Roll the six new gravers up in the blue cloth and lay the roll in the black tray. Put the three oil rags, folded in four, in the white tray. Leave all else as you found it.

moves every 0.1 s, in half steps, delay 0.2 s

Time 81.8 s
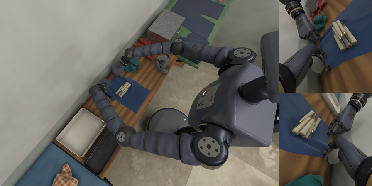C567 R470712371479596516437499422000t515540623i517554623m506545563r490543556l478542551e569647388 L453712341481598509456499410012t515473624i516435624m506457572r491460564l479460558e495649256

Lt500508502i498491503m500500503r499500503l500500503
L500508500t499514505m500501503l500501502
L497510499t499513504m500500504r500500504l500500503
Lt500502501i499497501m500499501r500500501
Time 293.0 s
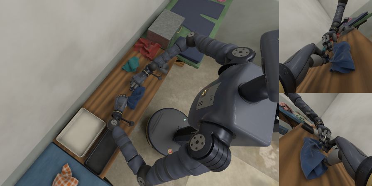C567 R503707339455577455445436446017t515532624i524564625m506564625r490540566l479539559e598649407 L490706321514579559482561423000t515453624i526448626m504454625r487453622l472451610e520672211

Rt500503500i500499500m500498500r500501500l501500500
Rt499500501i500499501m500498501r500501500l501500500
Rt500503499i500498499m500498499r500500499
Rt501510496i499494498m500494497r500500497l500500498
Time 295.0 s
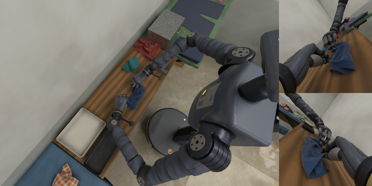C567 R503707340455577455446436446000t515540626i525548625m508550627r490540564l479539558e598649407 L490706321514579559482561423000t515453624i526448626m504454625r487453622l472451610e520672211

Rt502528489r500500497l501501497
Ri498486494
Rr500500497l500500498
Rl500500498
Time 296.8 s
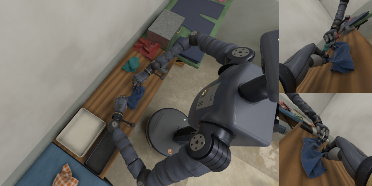C567 R506704342453578459441438448000t515541626i525548625m507549627r490543556l478542551e603647410 L490703318512580559484560422000t515453624i526448626m504454625r487453622l472451610e520669206

R511486511503508497500 L503488488498496501500
R513486510503508497500 L504488489496496500500
R515486509502508495500 L503488492496494500500
R513488510502506495500 L504488494498494501500
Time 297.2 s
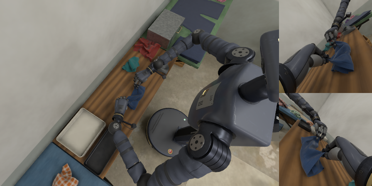C567 R508701344453581464436441451000t515541626i525548625m507549627r490543556l478542551e608646412 L490701315510581557487558420000t515453624i526448626m504454625r487453622l472451610e520666202

R511488511503506497500 L503492492496496502500
R509492507 L504492494
R506494504502504499500 L503494497497498499500
hold
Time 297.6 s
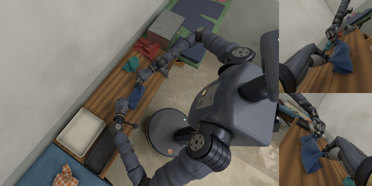C567 R511699346454582467433443452000t516541626i525548625m507549627r490543556l478542551e611644413 L491699314507583556489556418000t515453624i526448626m504454625r487453622l472451610e519663199

hold
hold
hold
hold
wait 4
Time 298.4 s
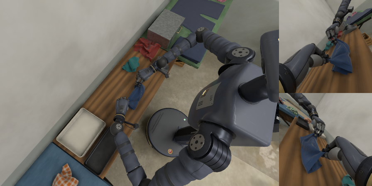C567 R511698346454583468432444453000t516541626i525548625m507548626r490543556l478542551e612644413 L491698314508583555490556418000t515453624i526448626m504454625r487453622l472451610e519663199

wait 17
R504498500501500497500 L501496497498498501500
R507494501501502497500 L504492494
R510492502501504497500 L506490493498496501500
R512490502501504497500 L508488492496496502500
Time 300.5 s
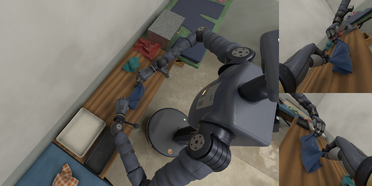C567 R512698347454583469431445453000t516541626i525548625m507548626r490543556l478542551e612643414 L491698313507583555490555417000t515453624i526448626m504454625r487453622l472451610e519662198

R512488502503504497500 L508486492496496502500
R513488501503504497500 L505486491496494500500
R513490501503506497500 L506486493496494500500
R512488502502506495500 L505484491496496502500
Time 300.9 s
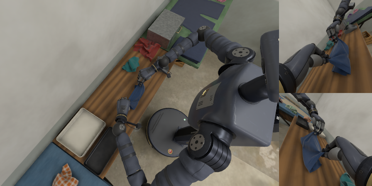C567 R514695347455585471429447454000t516541626i526549625m507548626r490543556l478542551e614642415 L493695312505585553493553415000t515452624i527447627m504454625r487453622l472451610e518658194

R512488502502504495500 L507486491494496501500
R512488502505502496500 L505488491
R509490501505502496500 L503486492496498502500
R509490501502504495500 L503486492494496502500
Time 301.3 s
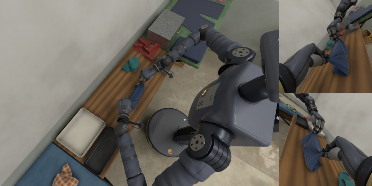C567 R517693346457587474426450456000t517542626i526550626m507548626r490543556l478542551e616640416 L495692310503587550496550414000t515451624i527446627m504454625r487453622l472451610e517653192

R512488502502504495500 L504486494494496501500e488472492
R512486502505502496500 L503484492494498501500
R509488501505502496500 L501484493494498501500
R507488501502502495500 L499486494
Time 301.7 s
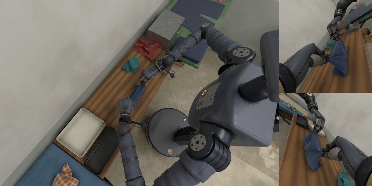C567 R519690345459588477423453457000t517542626i526550626m507548626r490543556l478542551e616638416 L496689309502588547498547412000t515451624i527445627m504454625r487453622l472451610e515648190

R504488505502502495500 L499486494496498500500
R503488503503502497500 L498486494494500501500
R502486504503500497500 L497484497494500502500
R499486507503500497500 L493482499496500502500
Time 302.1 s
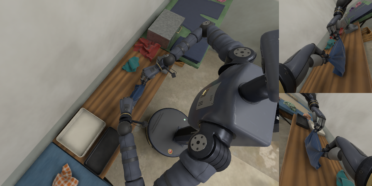C567 R519687345461590478421456457000t517542626i526550626m507548626r490543556l478542551e615635417 L497686309502590544498544410000t515450624i527445627m504454625r487453622l472451610e513646190

R497486508505500496500 L491482499496500502500
R497486508 L491482499496500500500
R499488507e491474504 L491486499496500500500
R501492506501500497500e493478503 L493490499
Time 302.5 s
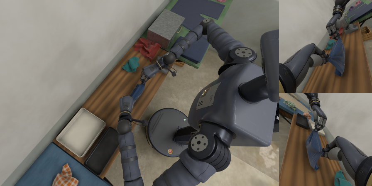C567 R519684345463591480421458456000t517542626i526550626m507548626r490543556l478542551e613631418 L496682309501591542498542409000t515450624i528445627m504454625r487453622l472451610e512645191

R500496504
L496498495
hold
hold
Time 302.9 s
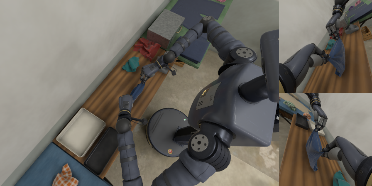C567 R518683345464591480420459456000t517542626i526550626m507548626r490543556l478542551e612628418 L496681310502591541498541409000t515450624i528445627m504454625r487453622l472451610e511645191

hold
hold
hold
hold
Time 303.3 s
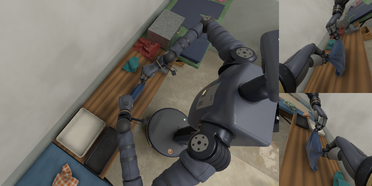C567 R518683345464591480420459456000t517542626i526550626m507548626r490543556l478542551e612628418 L496681310502591541498541409000t515450624i528445627m504454625r487453622l472451610e511645191

hold
hold
hold
R501500502 L497500499
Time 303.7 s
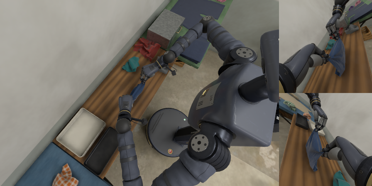C567 R518683345464591480420459456000t517542626i526550626m507548626r490543556l478542551e612628418 L496681310502591541498541409000t515450624i528445627m504454625r487453622l472451610e511645191

R499500498 L500500500
R498500496 L501500502
R498498496 L503500503
hold
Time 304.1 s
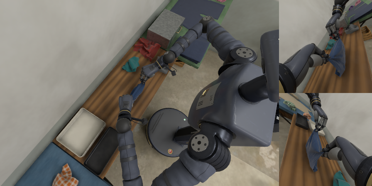C567 R518683345464591480420459456000t517542626i526550626m507548626r490543556l478542551e611629418 L496681310501591541498541409000t515450624i527445627m504454625r487453622l472451610e511645191

hold
R500500500
hold
hold
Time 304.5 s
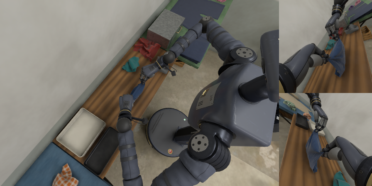C567 R518682344464591480420459456000t517542626i526550626m507548626r490543556l478542551e611629418 L496681310501591541498541409000t515450624i527446627m504454625r487453622l472451610e511645192

R495500504 L494500502
R490502507 L490500507501502502500
R485502511499498503500 L484502509503502501500
R481504512 L481504511502502499500
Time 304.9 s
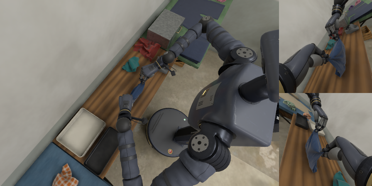C567 R517683345464591480420459456000t517542626i526550626m507548626r490543556l478542551e610628418 L495681311501591541497541409000t515450624i527446627m504454625r487453622l472451610e511646193

R480506513499496503500 L480506513502502499500
R480506515499496503500 L480506513504502500500
R482504514499498503500 L481506511504504500500
R485506511499498503500 L482508510
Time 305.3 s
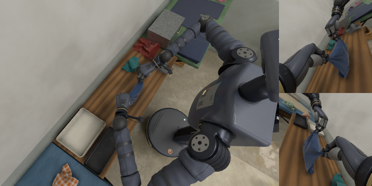C567 R512684348463590478422457454000t517542626i526550626m507548626r490543556l478542551e608627418 L491682314502590543496543410000t515450624i527446627m504454625r487453622l472451610e510649196

R486508508499498503500 L482508508502502499500
R487510510499498503500 L484510509504502500500
R487512510497498503500 L486512508504502500500
R487512510497498503500 L486514508504502500500
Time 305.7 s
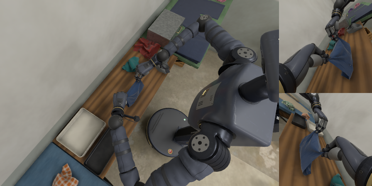C567 R509686350462589477424455454000t517542626i526550626m507548626r490543556l478542551e606626417 L487684316503589545494545411000t515450624i527446627m504454625r487453622l472451610e509652199

R489512509498498505500 L485514506
R488514507 L485516506504500498500
R488516507499498503500 L488516507504502500500
R491514508497498503500 L487516506504502500500
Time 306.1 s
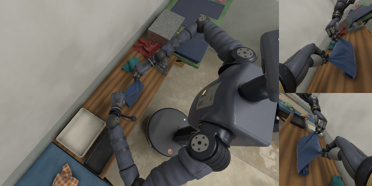C567 R506688352459588474426452453000t517542626i526550626m507548626r490543556l478542551e604629417 L484687318504588548493548413000t515450624i527446627m504454625r487453622l472451610e510656202

R491514508497498503500 L487516506504502500500
R491516508499498503500 L490518507
R492518506499498503500 L492518506502502499500
R492518506497498503500 L489518505504502498500
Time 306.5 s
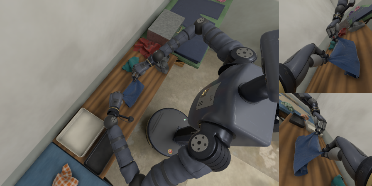C567 R503692353458586472428450453000t517542626i526550626m507548626r490543556l478542551e603630416 L481691320505586550492551414000t515450624i527446627m504454625r487453622l472451610e511659205

R491516508497498503500 L489518505504502500500
R492518506499496503500 L491518504503502501500
R493520505499498503500 L493520505502502499500
R495520504499498503500 L494520502502502499500e500508511
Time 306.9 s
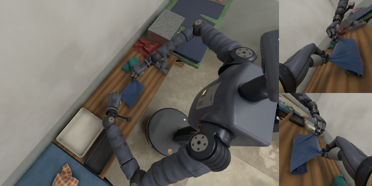C567 R501696355457585470430447452000t517542626i526550626m507548626r490543556l478542551e601633415 L479695321506585553490553416000t515450624i527446627m504454625r487453622l472451610e512663208

R497518503 L496520502503502501500e503508507
R498520501499500503500 L498520501503500501500e505510507
R500522500 L500524500502500499500
R502522499 L499526498502500499500
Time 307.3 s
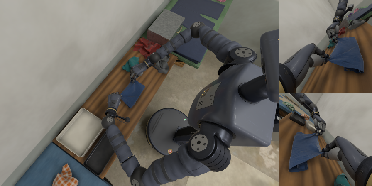C567 R500700355455584469431446452000t517542626i526550626m507548626r490543556l478542551e600636413 L478700321507584554489555417000t515450624i527446627m504454625r487453622l472451610e513665210

R502522499498500501500 L501524497
R502522499 L502524499
R501518502501500502500 L500520500
R501512502 L500514500
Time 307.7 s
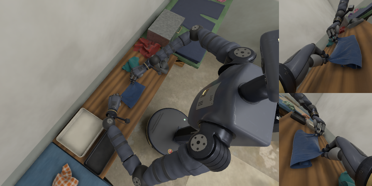C567 R500705355455583468431445453000t517542626i526550626m507548626r490543556l478542551e600640412 L478705321507583555490555417000t515450624i527446627m504454625r487453622l472451610e515668212

R500506500 L502506499502500499500
R500502500
hold
hold
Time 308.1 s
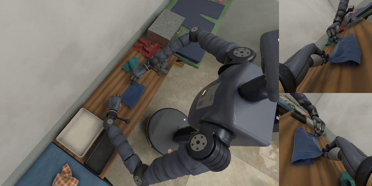C567 R500707355454583468432444453000t517542626i526550626m507548626r490543556l478542551e600642411 L479707321507583556490556418000t515450624i527446627m504454625r487453622l472451610e516669213

hold
Rt500524490i495489495m498490494l500500501 Lt502484493i493517494m501504498r500499500l500499500
Rt499513495i497498499m499497497r500498503 Lt501495497i494510496m500498499r500495500l500496500
Rt498500498i498503500m499506499r500499505l501499504 Lt500507500i494501498m500490502r500494499l500493500
Rt498495499i499507500m499508499r500498506l501498505 Lt501509500i496495500m500490501r500493500l500492500
Rt498494499i499507500m500508500 Lt501514501i497494500m500492501r500493500l501495500
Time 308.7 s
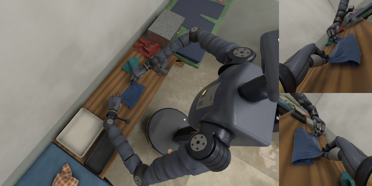C567 R500707355454583468432444453000t517542625i525553626m507550625r490541559l478542552e600642411 L479707321507583556490556418000t514451623i524446627m504452624r487450621l472447609e516669213

Rt498494499i499504499m500506500r500500502 Lt501516502i497499497m500493501l500496500
Rt500498500i499501500m500502501r500500502l500500502 L500500500t500508501i498501498l500498500
Ri500498500m500499500r500500502 Lt500501500i500502499
Rt500498500i500501500m500501500r500500502l500500502 Lt499500500i501499500m500497500r500498500l500497500
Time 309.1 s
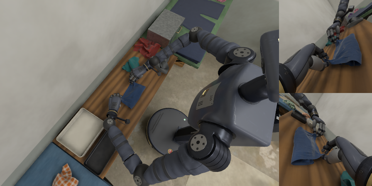C567 R500707355454583468432444453007t515536624i524558625m506558625r490541563l479540557e600642411 L478707321507583556490556418007t515465624i520442625m504444625r487443621l472441609e516669213

Rr500500502 Li501499500
R499502498t500496500i500504500m500504500 L501502502t500503500i500497500m500496500r500496500l500496500
Rl500499501
hold
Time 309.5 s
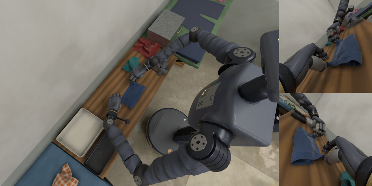C567 R500707355454583468432444453010t515534624i524559625m506559625r490541565l478540559e600642411 L479707321507583556490556418010t515466624i521441625m504441625r487441621l472438609e516669213

hold
Rt500498500i500502500m500502500l501500500 Lt500502500i500497500m500497500r500498500l500498500
hold
Rt500498500 Lm500498500r500498500
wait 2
